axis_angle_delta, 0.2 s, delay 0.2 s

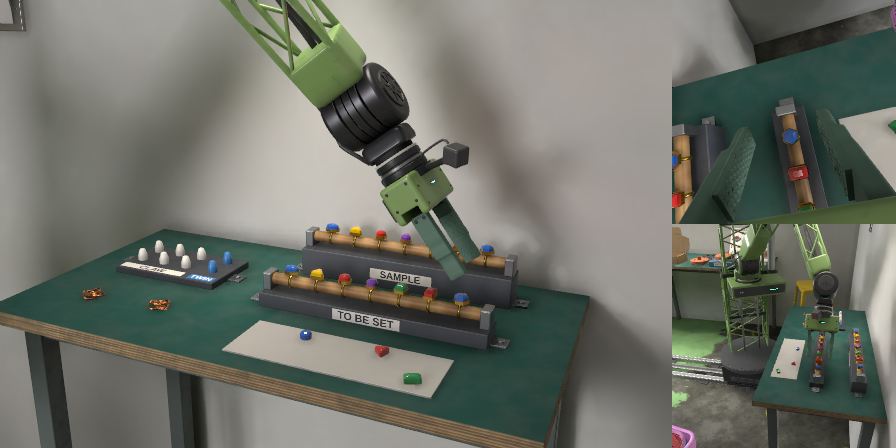R 1060 25 104, 52 -29 -80, -49 -87 0, 61. Camera 816 -831 432, 8 95 -30, 100 -9 0

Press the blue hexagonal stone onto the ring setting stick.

position: -3.1 1.8 5.9; rotation: -0.04 0.99 -0.15 0.1; gripper: 10.4
